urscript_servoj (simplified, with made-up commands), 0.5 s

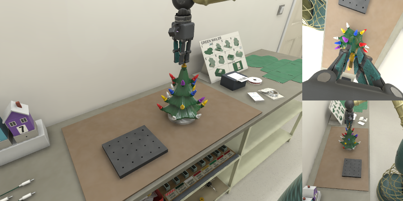R joints 146 21 46 89 -39 -81 -52, 737 -79 1189, 0 0 -100, 100 8 0, 19. Torso joints 523. Base. Camera 126 377 1466, 76 -37 -54, -47 -88 -5
servoj([2.5467, 0.3688, 0.8098, 1.5500, -0.6720, -1.4189, -0.9119])
rq_move(212)
set_torso([0.523])
set_base([0.000, 0.000, 0.0000])

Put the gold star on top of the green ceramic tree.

servoj([2.5557, 0.3636, 0.8152, 1.5260, -0.6594, -1.4466, -0.9244])
rq_move(199)
set_base([0.000, 0.000, 0.0002])
